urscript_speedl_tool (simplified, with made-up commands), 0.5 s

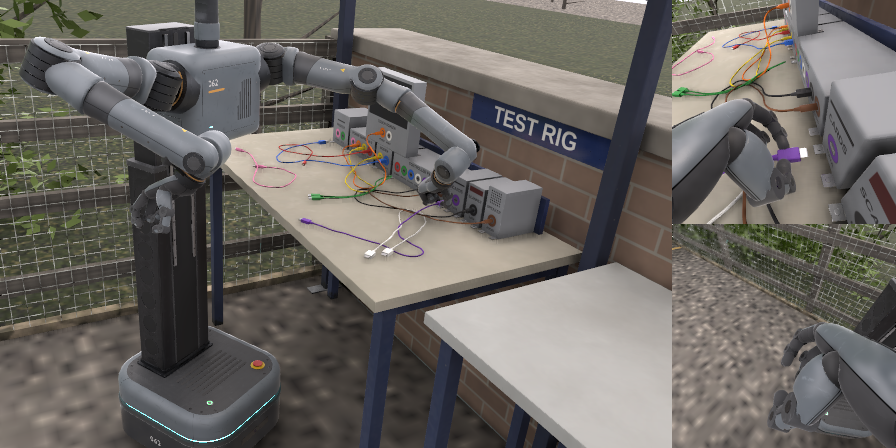R -353 576 1181, -21 88 -43, -73 15 67, 19, tips 17 22 108, 26 71 109, 6 44 75, -13 40 66. L 357 690 1716, 37 89 26, 67 -7 -74, 4, tips 17 -32 108, 25 -58 110, 6 -46 63, -14 -43 56. Base. Camera 1568, 3 41 91, 100 -7 0

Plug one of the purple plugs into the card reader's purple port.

right: speedl(in_tool([0.000, 0.000, 0.000, 0.00, 0.00, 0.00]), a=5)
right: rq_move(205)
right: set_thumb([0.000, 0.000, 0.000])
right: set_index([0.000, 0.000, 0.000])
right: set_middle([0.000, 0.000, 0.000])
right: set_ring([0.000, 0.000, 0.000])
left: speedl(in_tool([0.025, 0.005, 0.013, 0.00, 0.00, 0.00]), a=5)
left: rq_move(255)
left: set_thumb([-0.001, 0.007, 0.002])
left: set_index([0.000, -0.006, 0.002])
left: set_middle([0.000, 0.001, 0.003])
left: set_ring([0.000, 0.000, 0.002])
set_base([0.000, 0.000, 0.000])
